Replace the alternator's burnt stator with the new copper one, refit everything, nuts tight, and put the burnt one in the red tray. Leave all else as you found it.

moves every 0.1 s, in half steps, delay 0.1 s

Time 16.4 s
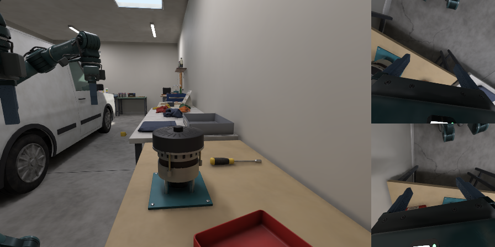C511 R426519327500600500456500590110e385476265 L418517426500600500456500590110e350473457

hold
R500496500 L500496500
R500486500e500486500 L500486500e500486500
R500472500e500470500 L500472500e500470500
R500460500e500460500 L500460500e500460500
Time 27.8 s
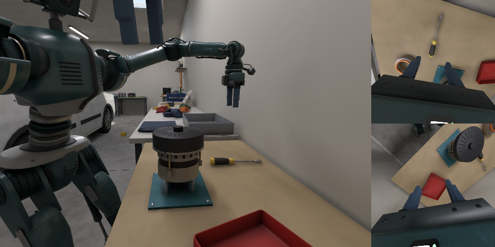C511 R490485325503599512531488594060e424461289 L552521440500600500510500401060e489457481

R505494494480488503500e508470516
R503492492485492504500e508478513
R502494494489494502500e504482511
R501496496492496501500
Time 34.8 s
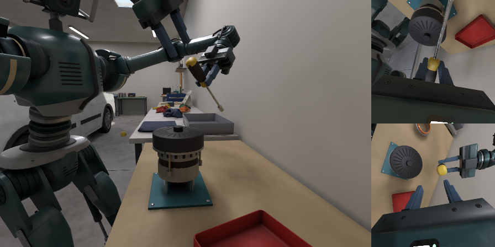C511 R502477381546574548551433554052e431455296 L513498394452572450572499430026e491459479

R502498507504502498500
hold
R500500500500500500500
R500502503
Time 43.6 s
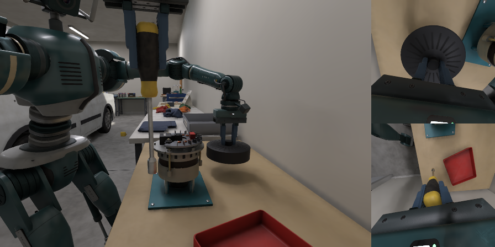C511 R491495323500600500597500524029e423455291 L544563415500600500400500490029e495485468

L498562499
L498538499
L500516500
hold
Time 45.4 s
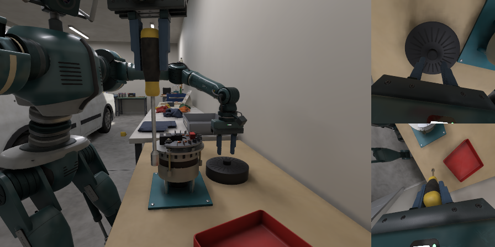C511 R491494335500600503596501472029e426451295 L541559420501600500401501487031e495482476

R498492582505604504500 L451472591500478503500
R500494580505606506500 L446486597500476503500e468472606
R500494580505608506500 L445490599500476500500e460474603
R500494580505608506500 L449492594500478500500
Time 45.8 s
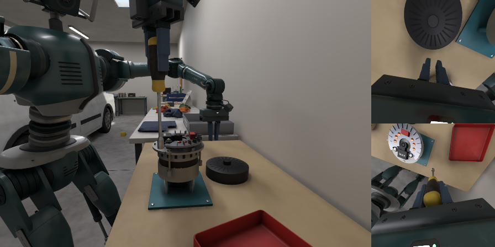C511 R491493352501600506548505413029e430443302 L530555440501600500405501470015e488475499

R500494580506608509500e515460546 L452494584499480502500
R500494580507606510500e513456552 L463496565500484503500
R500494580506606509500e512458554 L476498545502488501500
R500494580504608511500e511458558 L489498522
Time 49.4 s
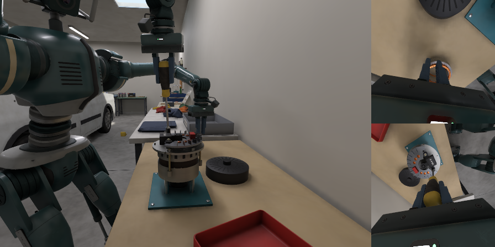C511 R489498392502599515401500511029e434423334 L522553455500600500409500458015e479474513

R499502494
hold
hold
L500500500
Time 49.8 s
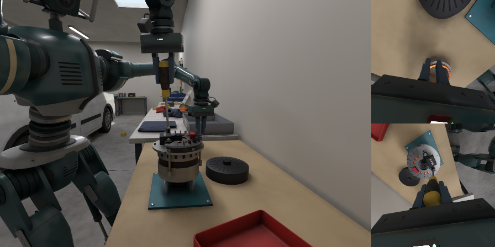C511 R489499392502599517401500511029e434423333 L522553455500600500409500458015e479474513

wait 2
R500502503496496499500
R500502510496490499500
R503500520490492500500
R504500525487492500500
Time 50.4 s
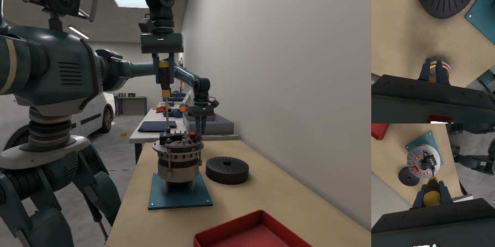C511 R489498393502599514400501507029e435423336 L522553455500600500409500458015e479474513

R504500525487466498500
R501502518489436494500
R502502511494422495500e518516499
R501504506498418496500e518518486
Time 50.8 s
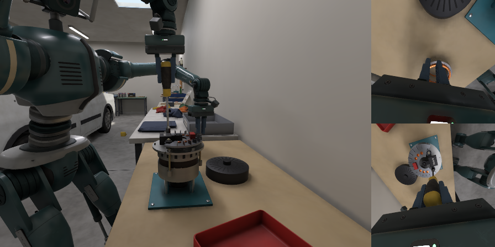C511 R489498397501600504403502476029e439425340 L522553455500600500409500458015e479474513

R499504502501418496500
R499504502501418496500
R499504504497420498500
R500506507496426499500
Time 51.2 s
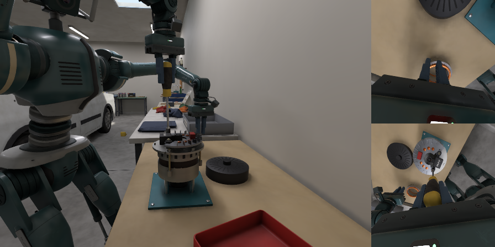C511 R489498398501600503440503420029e443429337 L522553455500600500409500458015e479474513

R499506504496452499500
hold
hold
hold
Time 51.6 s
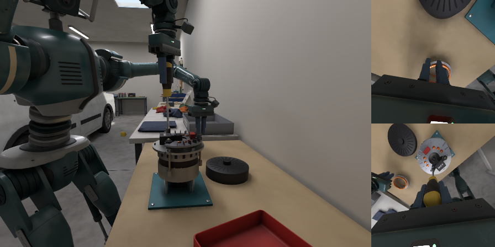C511 R489498398502600502458502409029e445431336 L522553455500600500409500458015e479474513

R522498491506500519500
R542490484510498530500
R532494487508500523500
R511502496
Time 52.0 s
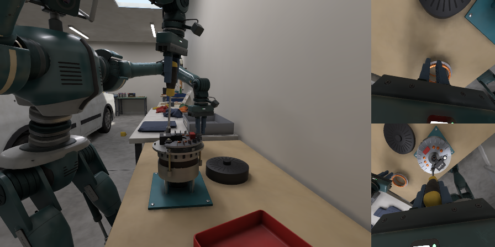C511 R495497396487599506458500409029e450437337 L522554455500600500409500458015e479474513

R499506502500500500500
hold
R500508500
hold
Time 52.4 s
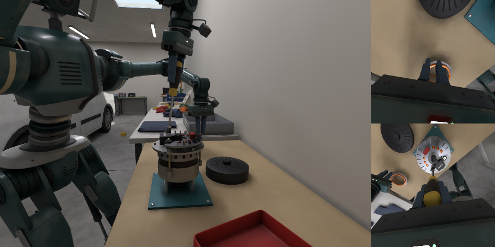C511 R495497396487599506458500409029e451438337 L522553455500600500409500458015e479474513

hold
R499504502
R500500500
hold
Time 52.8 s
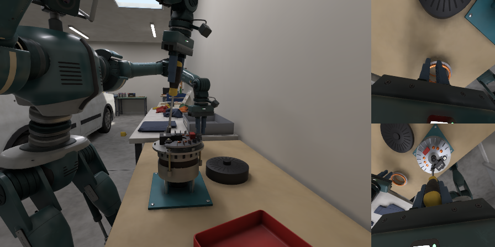C511 R495497396486599506458500409029e451438337 L522553455500600500409500458015e479474513

hold
R503502500
R506502499
hold
hold
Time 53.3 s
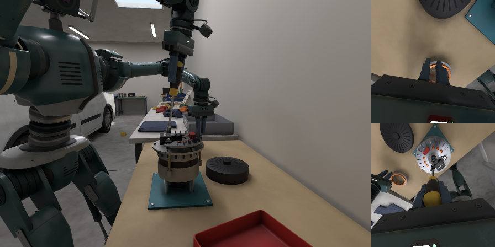C511 R496498396486599507458500409029e451438337 L522553455500600500409500458015e479474513

hold
R500502500
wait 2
R494502501501494498500
R489502504501490498500
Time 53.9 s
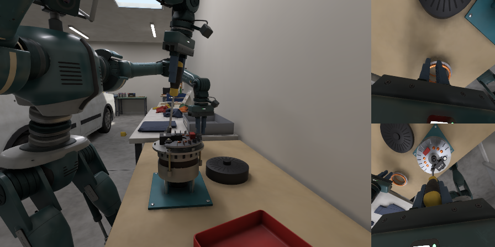C511 R496498396486599507459500409029e451438337 L522553455500600500409500458015e479474513

R481502508498492493500
R477500510496492489500
R478498509497466488500e486484499
R482498507498436489500
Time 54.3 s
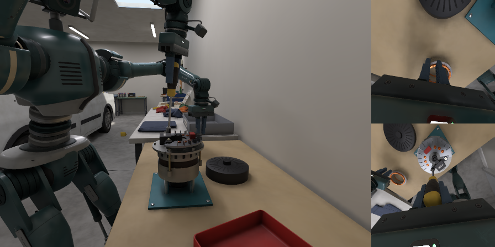C511 R492498397493600504467502406029e448435336 L522553455500600500409500458015e479474513

R489500504501422496500
R494500501503420500500
R497502498504422501500
R496502499503420500500
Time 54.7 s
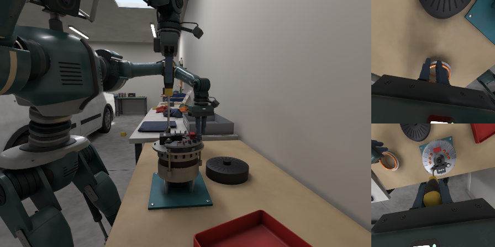C511 R491498398497600502530503405029e450438333 L522553455500600500409500458015e479474513

R494502501501418498500e511516496
R493502502500424497500
R493502502498452499500
hold
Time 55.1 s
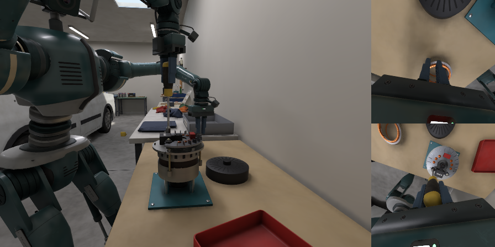C511 R490498398500600501573501432029e451441332 L522553455500600500409500458015e479474513

hold
hold
R497502500499458502500
R497502500498414499500
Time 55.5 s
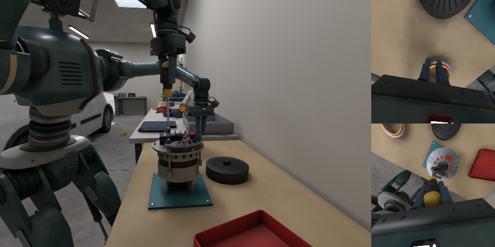C511 R490498399500600501581501441029e452442332 L522553455500600500409500458015e479474513

R498502499498396499500
R501502498500396500500e514524495
R501502498499396502500
R500502500499394502500
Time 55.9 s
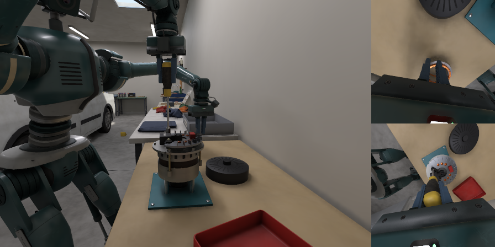C511 R490498399500600501599500515029e455447331 L522553455500600500409500458015e479474513

R498502499499394502500
R498502499500396500500e508520499
R498502499499394502500
R498502499499394502500
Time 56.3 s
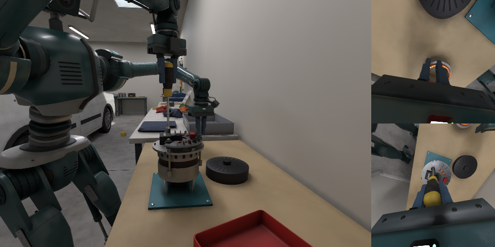C511 R490498399501600501567499574029e457452330 L522553455500600500409500458015e479475513

R498502499499394502500
R498502499499394502500
R498502499497394500500e506514502
R498502499497394500500
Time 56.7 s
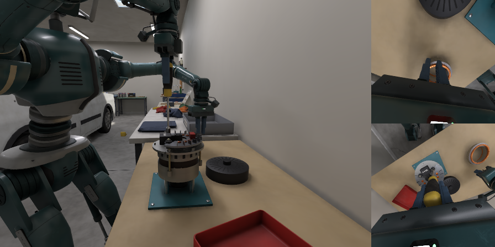C511 R490498399501600501494499600029e459457330 L522553455500600500409500458015e479474513

R498502499497396500500
R500502497497402500500
R500502497497440500500
R500502497496476502500
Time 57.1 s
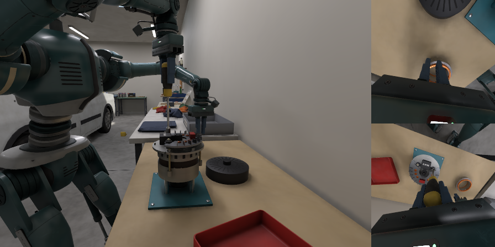C511 R490498399501600501430500572029e460461331 L522553455500600500409500458015e479474513

hold
hold
R500494497
R500486497497510500500
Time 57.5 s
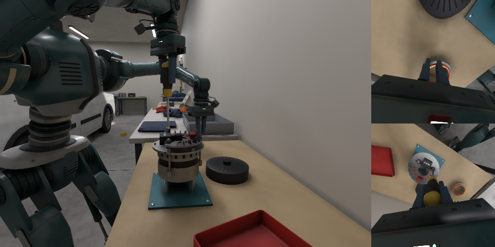C511 R490498399500600501427500568029e461461331 L522553455500600500409500458015e479474513

R497486498496548502500
R497492498496590502500e490472503
R500498500497610500500
R503498500500612500500
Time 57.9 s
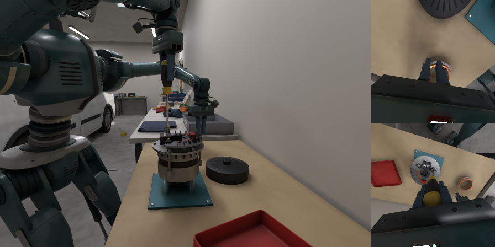C511 R490496399500600499463501593029e459456331 L522553455500600500409500458015e479475513

R500498500500612500500
R500498500500614500500
R500500500500612500500
R500500500502610501500e487474498
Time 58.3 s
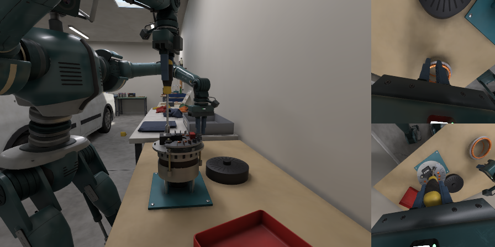C511 R490496399500600499544501590029e457452331 L522553455500600500409500458015e479475513

R498500499502612501500
R498498499500612500500
R499500502499612502500
R499500502499614502500
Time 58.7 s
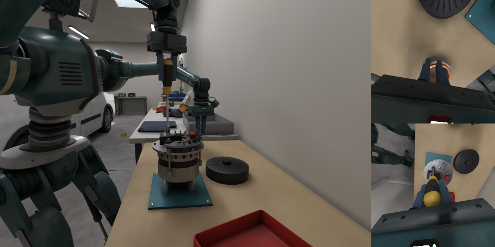C511 R490496398500600500596500527029e455447331 L522553455500600500409500458015e479474513

R500498500500612500500e484470505
R500498500500612500500
R500498500500614500500
R499500502500612503500e482470511
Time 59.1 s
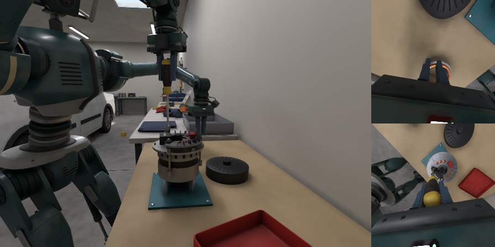C511 R490496399500600500578500438029e451441333 L522553455500600500409500458015e479475513

R499500502500612503500
R500500500499612502500
R500498500500612500500
R502498501500614500500
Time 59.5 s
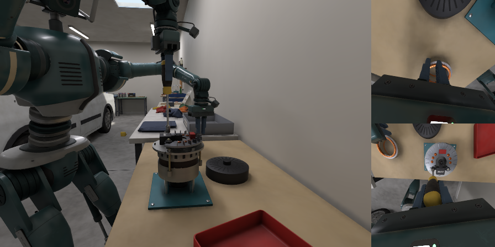C511 R490496399500600500517500401029e447434336 L522553455500600500409500458015e479475513

R502500501499612502500e478466523
R502500501500612503500
R499498502502612501500
R500498500499612502500
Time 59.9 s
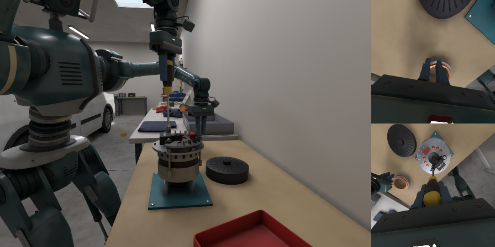C511 R490496399501600501431501428029e442428340 L522553455500600500409500458015e479474513

R500500500499614502500
R502500501500606500500
R500506500500564500500
R500510500502526501500
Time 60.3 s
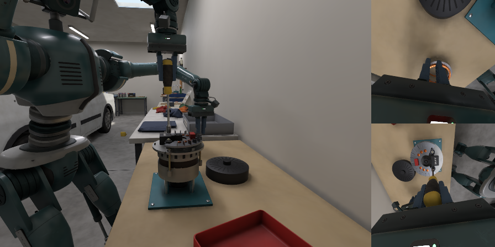C511 R490497399501600500401501490029e438423346 L522553455500600500409500458015e479474513

R500510500
hold
R502508501500498500500
hold
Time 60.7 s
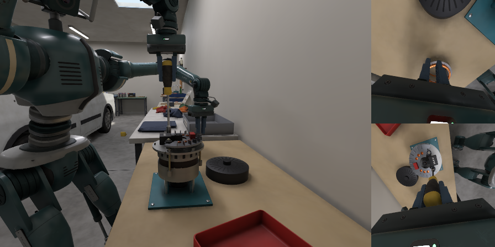C511 R490497399501600500400501493029e438423346 L521553455500600500409500458015e479474513

R500508500500490500500e502500501
R500508500500450500500e508510489
R499508502500406500500
R500508500501384498500
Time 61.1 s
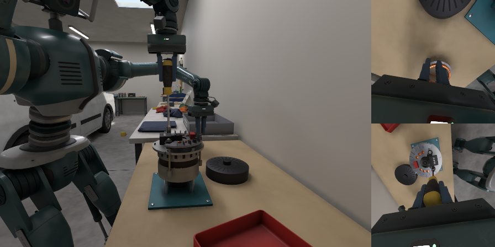C511 R490497399500600499409500459029e440425344 L521553455500600500409500458015e479475513

R501508498501382498500
R501508498501380498500
R501508498500380497500e525532474
R501508498500380497500e522530477
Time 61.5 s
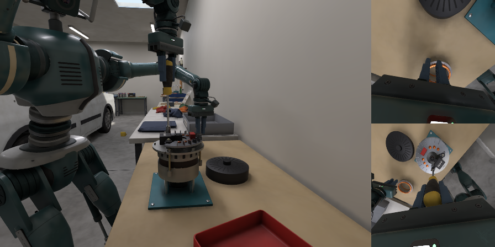C511 R490497399500600500471500404029e446432338 L522553455500600500409500458015e479474513

R501508498501378498500e522534477
R503508500502380497500e521536478
R503508500502382497500e520536480
R504508501502380497500e520536483
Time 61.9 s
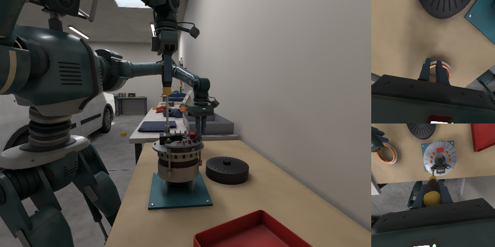C511 R489497399500600499554499416029e450438335 L521553455500600500409500458015e479475513

R504508501503380500500e519536484
R503508502503382500500e518534486
R502508501503380500500e518534486
R502508501503380500500e517534488
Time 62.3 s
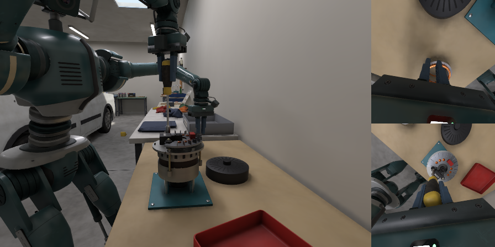C511 R490497399500600498597500477029e454444333 L522553455500600500409500458015e479474513

R502508501504380501500e516536489
R500508503504380501500e516534492
R500508503502380501500e515532494
R500508503502380501500e515532496
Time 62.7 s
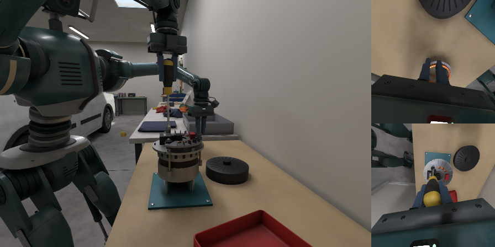C511 R490497399501600499580500560029e457450332 L522553455500600500409500458015e479474513

R500508503502382501500e514532498
R499508502502382501500e512530497
R499508502500382503500e511528498
R499508502500380503500e512528501
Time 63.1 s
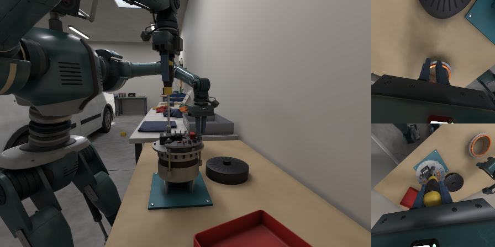C511 R490496400501600499496501600029e459455332 L522553455500600500409500458015e479474513

R500508500500388503500e508524499
R500500500500430503500e506514502
R498492499499480502500
R500490500500542500500
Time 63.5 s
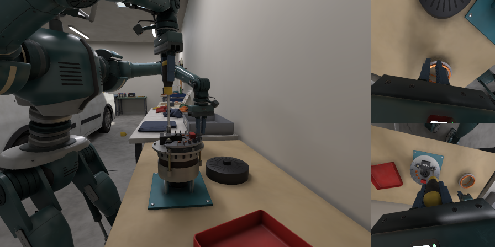C511 R490496400500600499447501585029e460457333 L522553455500600500409500458015e479474513

R501494498500592500500
R500498497502614501500
R500500497502620501500e488476496
R501500498499618502500
